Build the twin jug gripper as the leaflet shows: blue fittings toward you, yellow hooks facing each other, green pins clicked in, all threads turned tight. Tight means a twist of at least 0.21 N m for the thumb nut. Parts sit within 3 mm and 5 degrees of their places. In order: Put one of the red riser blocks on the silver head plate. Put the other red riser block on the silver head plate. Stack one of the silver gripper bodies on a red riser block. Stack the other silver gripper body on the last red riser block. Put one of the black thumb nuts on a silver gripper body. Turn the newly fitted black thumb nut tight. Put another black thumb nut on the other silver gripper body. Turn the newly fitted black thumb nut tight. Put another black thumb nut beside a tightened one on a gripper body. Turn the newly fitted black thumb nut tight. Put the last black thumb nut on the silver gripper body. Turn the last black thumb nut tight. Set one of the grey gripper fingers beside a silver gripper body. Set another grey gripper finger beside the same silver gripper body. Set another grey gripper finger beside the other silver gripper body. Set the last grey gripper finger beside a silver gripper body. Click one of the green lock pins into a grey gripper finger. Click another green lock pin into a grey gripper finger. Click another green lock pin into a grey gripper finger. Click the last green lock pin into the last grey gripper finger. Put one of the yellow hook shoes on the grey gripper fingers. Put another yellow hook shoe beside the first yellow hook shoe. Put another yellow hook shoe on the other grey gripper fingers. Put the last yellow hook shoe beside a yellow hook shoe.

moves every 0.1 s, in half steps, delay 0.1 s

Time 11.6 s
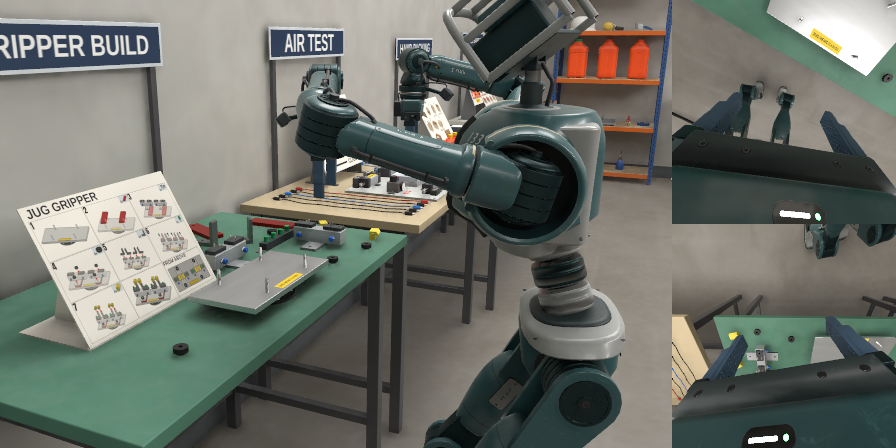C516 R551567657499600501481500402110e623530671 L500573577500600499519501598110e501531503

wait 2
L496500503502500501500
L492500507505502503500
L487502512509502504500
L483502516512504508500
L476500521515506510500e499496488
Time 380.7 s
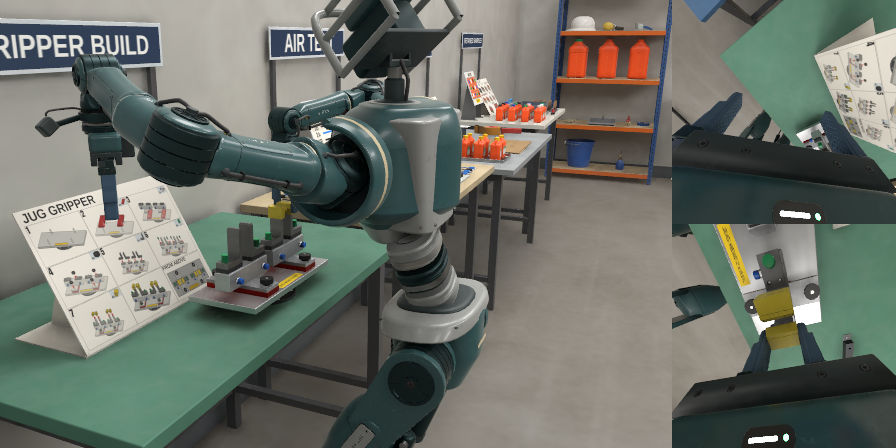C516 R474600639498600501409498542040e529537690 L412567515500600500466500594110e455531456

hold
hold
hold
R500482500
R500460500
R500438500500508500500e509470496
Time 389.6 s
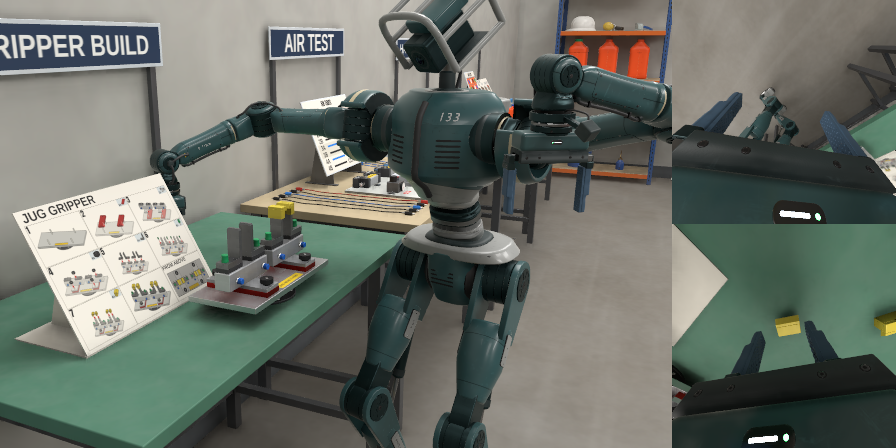C516 R394630672500600500439500579056e455553712 L590567512500600500401500489110e657532540

R503502508500504500500
hold
R502500501
hold
hold
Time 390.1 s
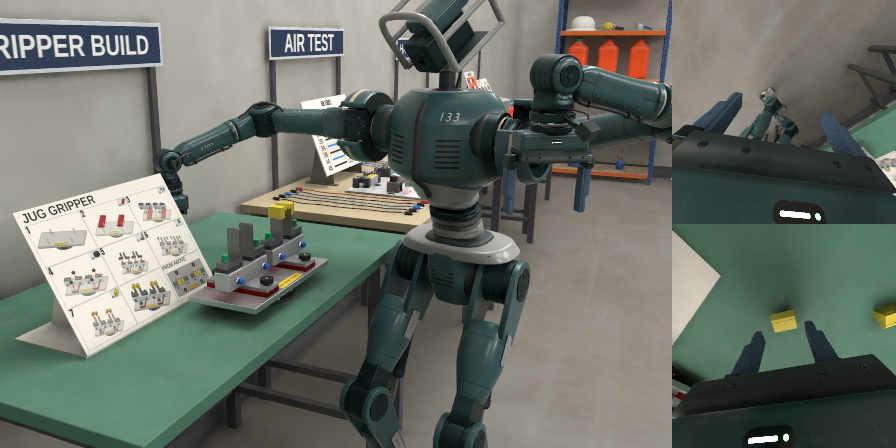C516 R395630674500600500441500581056e456553713 L590567512500600500401500489110e657532540

hold
R499514502
R501526503
R501536503
R499538502
R499534502
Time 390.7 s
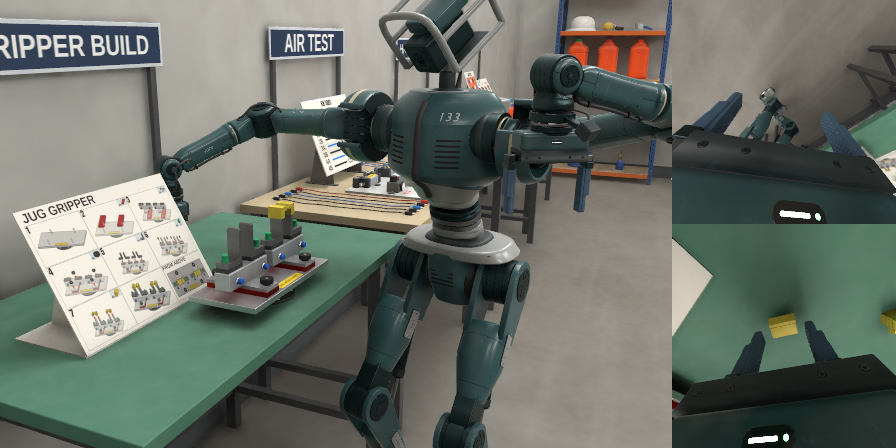C516 R395636675500600500441500581056e456553712 L590567512500600500401500489110e657532540

R500526500
R500518500
R500512500
hold
hold
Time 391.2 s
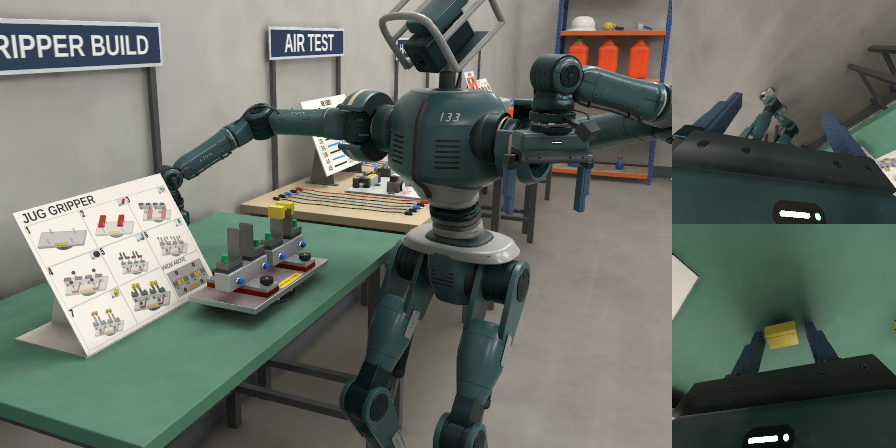C516 R395642675500600500441500581056e454554710 L590567512500600500401500489110e657532540

R500500500500500500460
R500500500500500500460
R500500500500500500460
R500500500500500500460
R500500500500500500463
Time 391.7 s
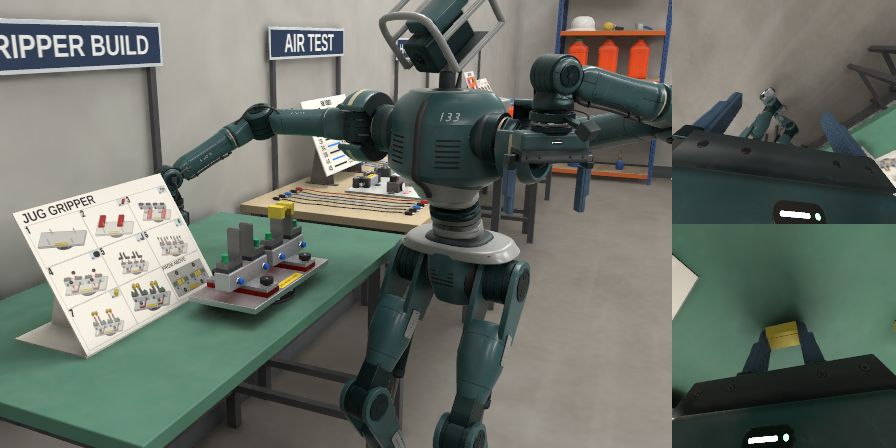C516 R395641675500600500441500581037e454554710 L590567512500600500401500489110e657532540

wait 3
R500484500
R501464498
R504438497500498500500
R504418496
R511404487500496500500
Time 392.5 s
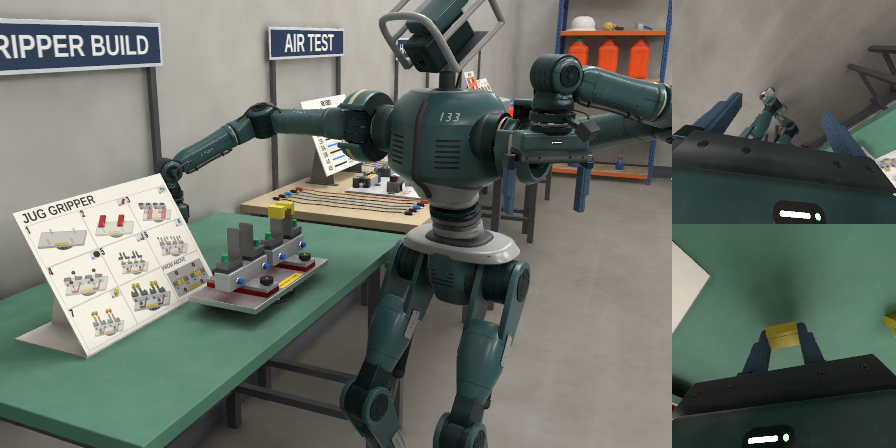C516 R395636674500600500441500580036e456553713 L590567512500600500401500489110e657532540

R521402477501494498500
R532408462501492498500
R540416451501490498500
R548426439501488498500
R554436433500486500500
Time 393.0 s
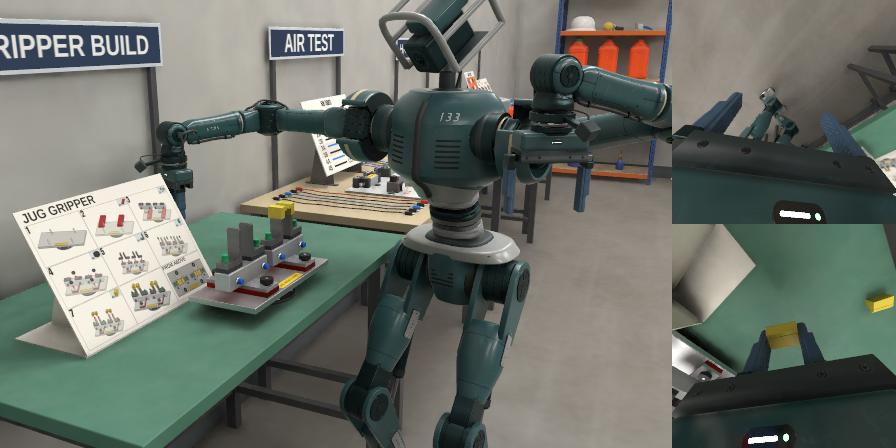C516 R401612668499600500437500577036e459553717 L590567512500600500401500489110e657532540

R558446428500484500500
R562454426501484498500
R564460422501484498500
R564466420498484499500e482480464
R565472419498484499500e480474459
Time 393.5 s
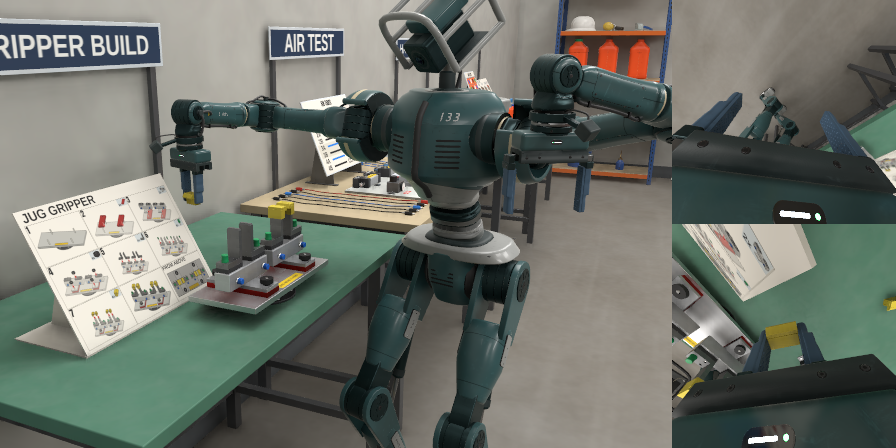C516 R417595647499600500426499567036e455550712 L590567512500600500401500489110e657532540

R567478420498484499500
R567482420501482498500
R568486418501482498500
R566490417500484500500
R564494422498484499500e483474436
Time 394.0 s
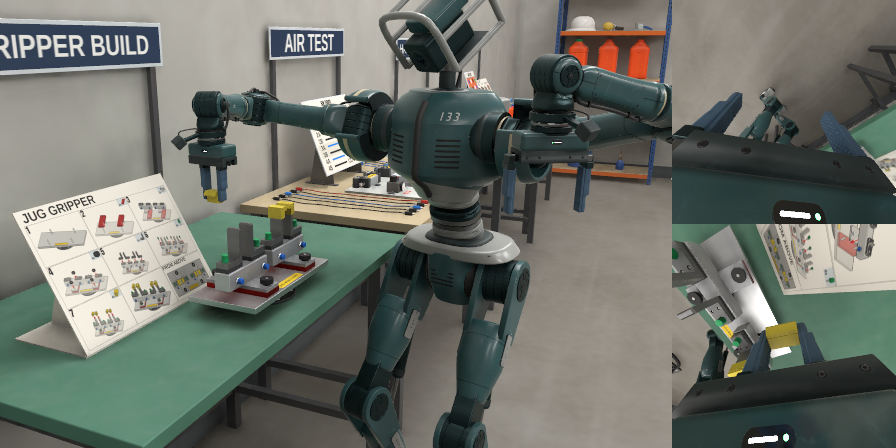C516 R435589625500600500416500555036e449544699 L590567512500600500401500489110e657531540

R557500430498486499500e487478437
R550502440498488499500e490482444
R540506451498490499500
R530508462500492500500
R519508476500494500500
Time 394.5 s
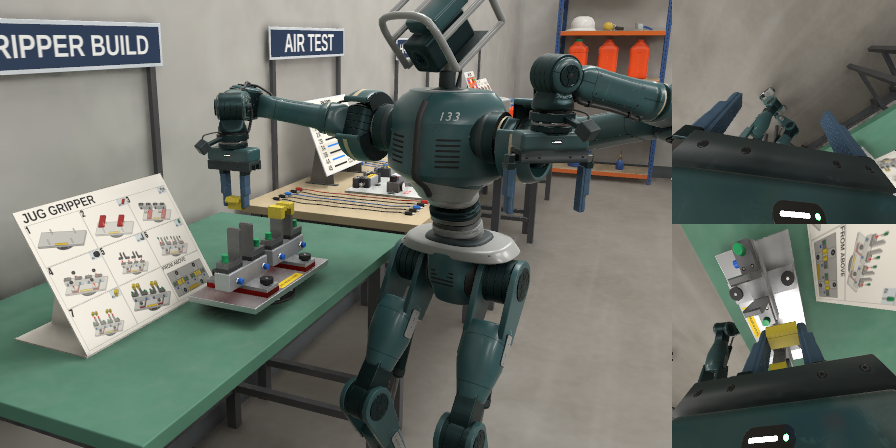C516 R448589608500600499411500545036e446538683 L590567512500600500401500489110e657531540

R509508487
R503506495
R501502498
hold
hold
hold
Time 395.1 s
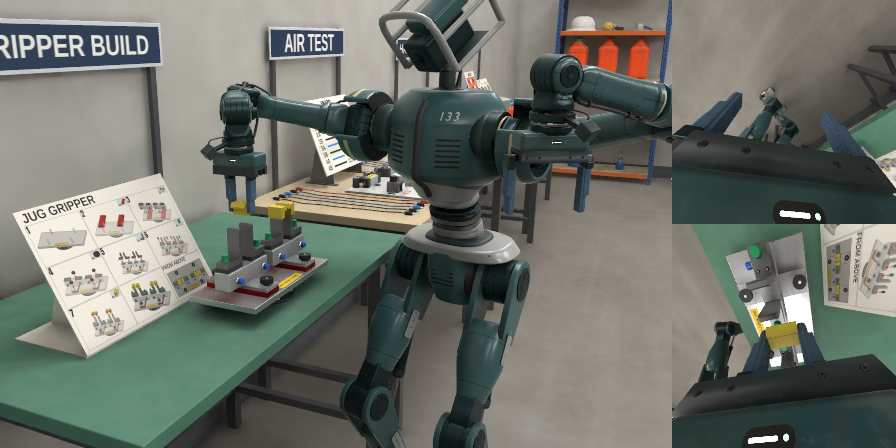C516 R452591604500600499409500542036e445538679 L590567512500600500401500489110e657531540

R505502489
R512504477499500502500
R514508471
R511510474501500503500
R506512483
R503512495
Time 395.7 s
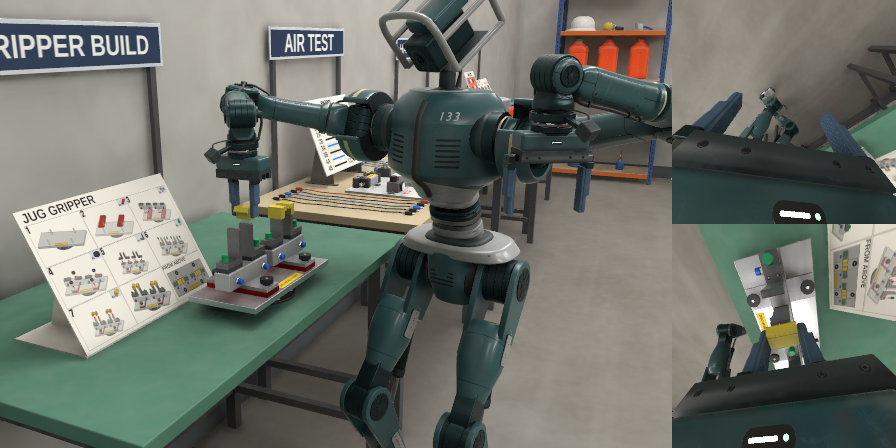C516 R455592598498600499409499542036e445538674 L590567512500600500401500489110e657531540

R500512500
R499512502
R500510500
R502510501
hold
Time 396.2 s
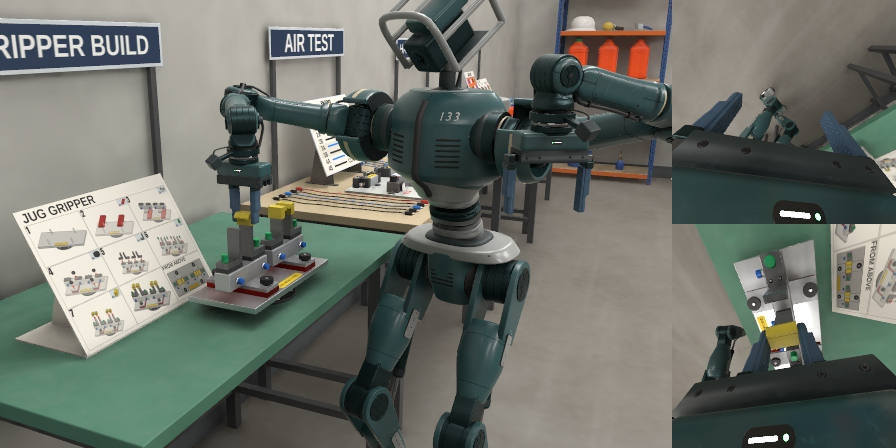C516 R455595597498600499409499542036e445539673 L590567512500600500401500489110e657531540

hold
hold
R500510500
R500516500
R500518500
